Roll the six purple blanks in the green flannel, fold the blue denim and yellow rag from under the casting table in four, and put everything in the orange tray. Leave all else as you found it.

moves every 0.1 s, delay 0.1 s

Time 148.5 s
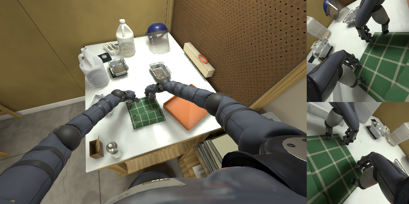C555 R496681384500600500424500565033t515523625i521571625m504571626r487572622l472574609e564602316 L464682374500600499475499403034t515478624i521429625m504428625r487428622l472426609e428604282 E485555

R500504498 L501507498
R500503499 L501507499
R500502500 L500507499
hold
R500502501 L499506499t501500500i501498500
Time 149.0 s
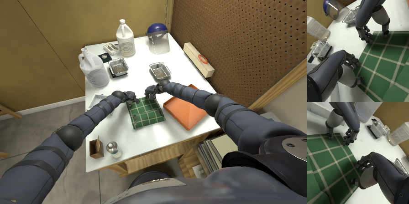C555 R496683384500600500424500565033t515523625i521571625m504571626r487572622l472574609e563602316 L464683374501600500475500403033t514478624i521430625m504429625r487428622l472426609e430605283 E485555

R500503501 L499505499
Lm500499501
R500502501 Lt502499500
Rm500501500
R500503501 Li500499501
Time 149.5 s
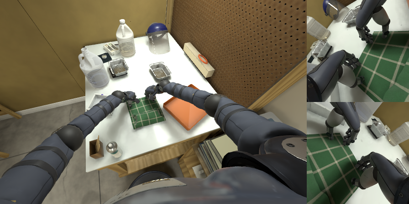C555 R496683384500600500424500565033t515522625i521571625m504571625r487572622l472574609e563603316 L464683374500600500475500403034t515478624i521429625m504429625r487428622l472426609e429605283 E485555

Lm501499501
Rt500500499
Rm500501500
Rt500501500r500497500l500497500 Li499500500m500499501r500503500l500503500
R501503500t500509498i500496499m500498499r500494500l500494500 L500505498t500491499i499505499m499502500r500506500l500507500
R501503499t501520496i500490498m500495499 L501505497t501481496i499510498m500505499
R500503498t503530490i500484496m500492498 L501505497t502471490i500516495m500508497r500504500
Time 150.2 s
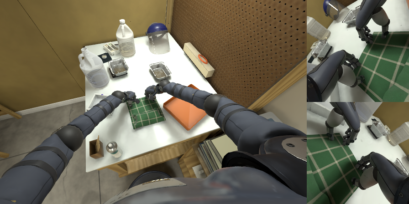C555 R496683384500600500424500565023t515530623i521567625m504569624r487567622l472569609e563603316 L464683374501600500475500403023t516470623i520433625m504431625r487433622l472432609e429605283 E485555

R500503497t503528489i500484496m500492498r500498500l500498500 L501505497t503470488i500518495m500509498r500504500l500503500
R501502497t502520491i499487496m500492498r500496500l500496500 L500504497t502480491m500508498r500504500l500504500
R500501497t498483507i500505503m500501502r500498500l500498500 L501503497t500494498i500507499m500504500r500504500l500504500
Rt499482508i500506503m500505503r500496500l500497500 L501503496t498519508i500493503m500495503r500501500l500501500
R499502498t500493505i500500501m500502502r500496500l500496500 L501504497t499510505i500498501m500496502r500503500l500503500
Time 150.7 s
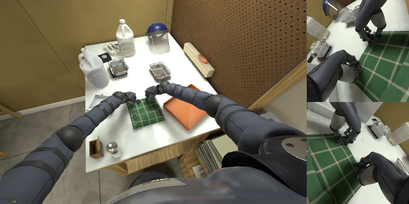C555 R495684383500600500424500565007t516539622i521559624m504563624r487563622l472565609e564603315 L465684373501600500475500403000t516453619i521443623m504440623r487438622l472437609e429605282 E485555

R499503498t500494502i500504501m500502501l500497500 L501505498t499514506i500497502m500499502r501500500l501500500
R499504498t500508498i500497499m500498500r500497500l500497500 L502506498t500500501i500498501m500499501r500503500l500503500
R499504498t502518493i500491497m500495499r500498500l500498500 L502506497t502487496i500504499m500502500
R499504497t504529486i500485494m500492497 L502506496t504474488i499511496m500506498r500503500l500503500
R499503497t503523488m500493498 Lt504472486i499513495m500507498
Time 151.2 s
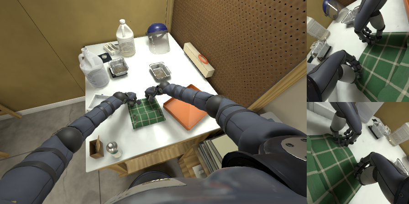C555 R495684382500600501424500565000t516548620i521556623m504559623r487558622l472560609e564603315 L466684372501600500475500403000t516453620i521444623m504441623r487441622l472440609e429606282 E485555

R500503497i499488495r500499500l501499500 L501505497t503479489i500512496r500502500
R500504498t503516491i499487495m500497499r500498500l500498500 L501505497i500513495m500503499l500501500
R500501501500500500500t503516491i499486495 L499501501500500500500t501509505i501499502m500500503r500506500l500505500
Rt504517491m500497499r500498500l500498500 L499501502t500508506i500500502l500505500
Ri499485494 Lt500506504i500501501m500501502r500506500l500506500
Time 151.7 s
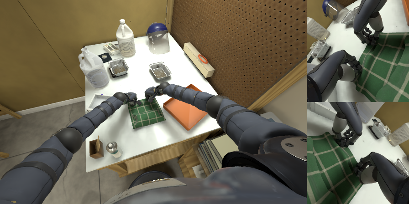C555 R495684381500600501424500565000t515551618i522556624m504555622r487556622l472558609e565603315 L466683372501600500475500403000t515455623i521444625m504444625r487447622l472444609e428606281 E485555

R500501501i498485494m501497499r500498500l500498500 Lt500500502i500503501m500504501r500506500l500506500
Rt504517490m501497499 Lt500497500i500504500m500504500l500506500
Rl500499500 Li500505500m500505500
Rm500497499 Li500506499m500505500
Rt504517491i499484494 Li500506499m500505500
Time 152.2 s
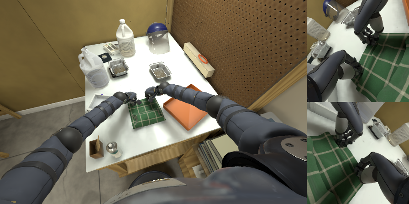C555 R495684381500600501424500565000t514552618i520557624m505554622r487554622l472556609e565603315 L467683372501600500475501403000t514456625i522447626m504449626r487452622l472451609e429606281 E485555

Lt501495498m500502499
Rm500497499l500499500 Lt502481492i498511495m500504497
Rt505518490i500483493r500499500 Lt504471487i497517493m501507496
Rm500496499 L499501500t503477490i498513494m501505497r500499500l500498500
Rt505519490l500499500 L499497500t502490496i498507497m500502499r500498500l500497500
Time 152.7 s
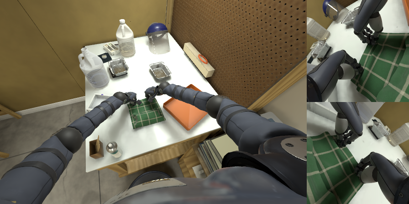C555 R495683381500600501424500565000t514552619i520556625m504553622r487554622l472556609e565603315 L466683372500600500475500403000t515451623i525451625m504450625r487452622l473451609e428606281 E485555

Rr500499500 L499494500t500511501i496494500m500493500r500490500l499490501
Ri500482493r500499500 L500492500i499495501m500498500r500496500l500492500
R500502500t505519489l500499500 L499493500t502515502i500491501m500493500r500493500l500491500
Rm501496498r500499500 L500495500500499500500t501508501i500495500m500497500r500497500l500499499
Rt504518489m501495498r500499500 L499497499500498500500t500509500i499492499m500491500r500490500l500494500
